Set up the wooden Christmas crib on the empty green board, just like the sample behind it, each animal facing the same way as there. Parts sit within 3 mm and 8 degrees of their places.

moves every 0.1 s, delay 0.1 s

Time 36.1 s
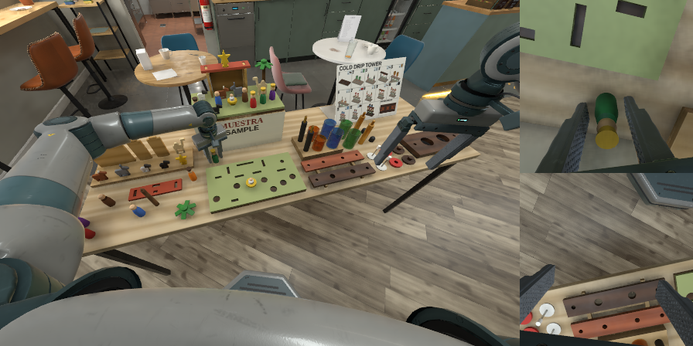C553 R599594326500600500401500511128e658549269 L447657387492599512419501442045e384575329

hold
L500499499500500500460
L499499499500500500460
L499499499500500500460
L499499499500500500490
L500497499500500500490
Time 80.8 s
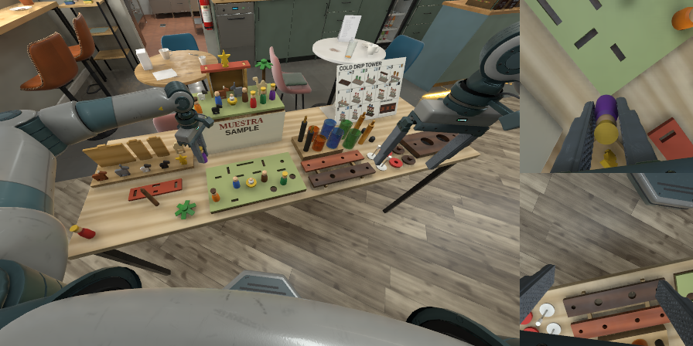C553 R599594326500600500401500511128e658549269 L447637370500600500475500403027e377566326

L573490493e553499534
L572490491
L572490490
L573490490
L573490490
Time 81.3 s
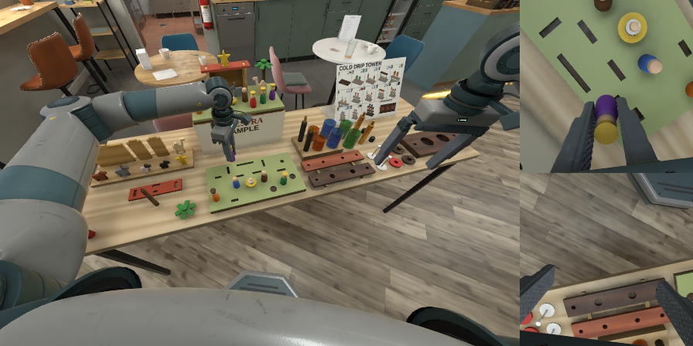C553 R599594326500600500401500511128e658549269 L477633367500600500475500403027e399566339

L573490490
L572490489
L572490489
L572491490
L573493490
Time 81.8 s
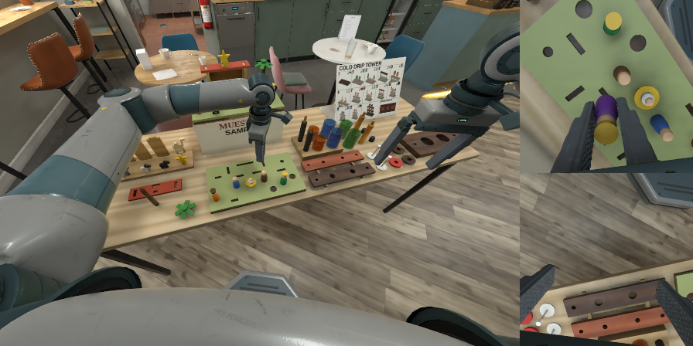C553 R599594326500600500401500511128e658549269 L506629364500600500475500403027e426565346

L570501490
L566515490
L552532492
L534546495
L517550498
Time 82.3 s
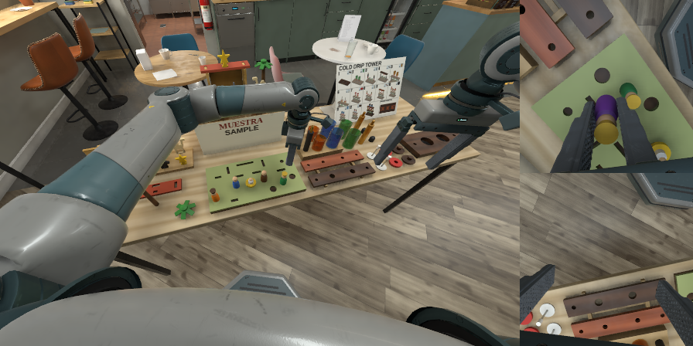C553 R598594326500600500401500511128e657549270 L532634360500600500475500403027e450569346

L505546499
L500532499
L499518499
hold
hold
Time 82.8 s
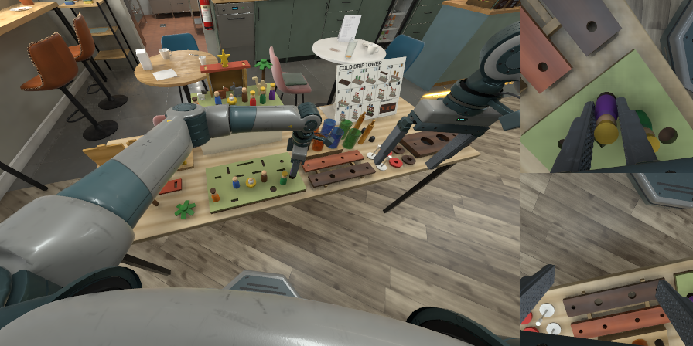C553 R598594326500600500401500511128e658549269 L535649360500600500475500403027e451576344

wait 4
L498498499
hold
hold
L498499499
hold
